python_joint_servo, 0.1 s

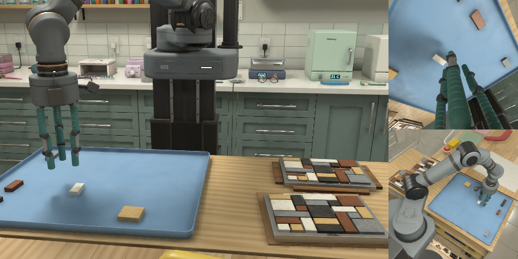R joints -27 65 54 85 -13 48 -48, 538 -193 75, -1 0 -100, -4 -100 0, 45. Torso joints 864. Base. Camera 1324 215 406, -95 -12 -30, -12 99 0
arm.servo_j([-0.477, 1.137, 0.938, 1.490, -0.231, 0.836, -0.830])
arm.gripper.move(0.045)
torso.move(0.864)
base.move(0.000, 0.000, 0.000)

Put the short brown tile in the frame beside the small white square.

arm.servo_j([-0.320, 1.038, 0.994, 1.360, -0.252, 0.915, -0.913])
